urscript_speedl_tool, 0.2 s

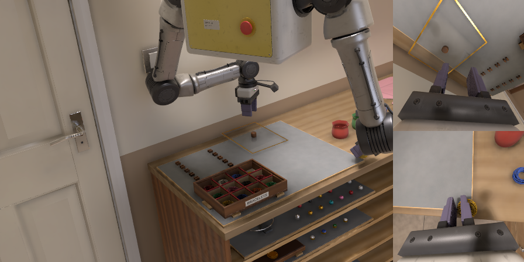R 475 811 1418, -44 73 52, 76 0 65, 13. L 127 714 1637, 0 100 0, -45 0 -89, 40. Base. Camera 864, -5 43 90, 99 11 0

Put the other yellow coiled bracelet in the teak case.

speedl(in_tool([0.147, -0.116, -0.038, 0.22, -0.02, -0.09]), a=5) # right
rq_move(236) # right
speedl(in_tool([0.000, 0.000, 0.000, 0.00, 0.00, 0.00]), a=5) # left
rq_move(146) # left
set_base([0.000, 0.000, 0.00])
